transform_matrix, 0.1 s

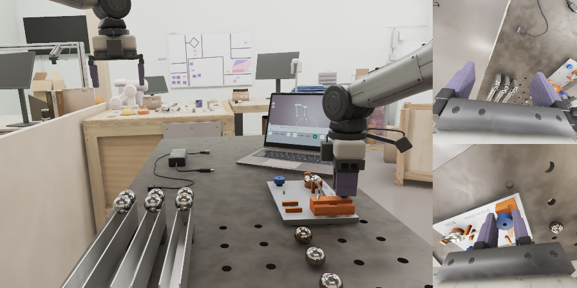R 268 -468 1018, 0 0 -100, -90 43 0, 27. L 542 -34 1242, 0 0 -100, 0 -100 0, 94. Base. Camera -298 -71 1262, 95 -22 -22, -23 -97 -4
right matrix: -0.429 -0.903 -0.001 0.268 -0.903 0.429 -0.002 -0.468 0.002 0.000 -1.000 1.018; gripper: 0.027
left matrix: 1.000 0.001 0.000 0.542 0.001 -1.000 0.000 -0.034 0.000 0.000 -1.000 1.242; gripper: 0.094
base: 0.000 0.000 0.000

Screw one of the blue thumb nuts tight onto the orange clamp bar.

right matrix: -0.581 -0.814 -0.002 0.269 -0.814 0.581 -0.002 -0.468 0.003 0.000 -1.000 1.017; gripper: 0.042
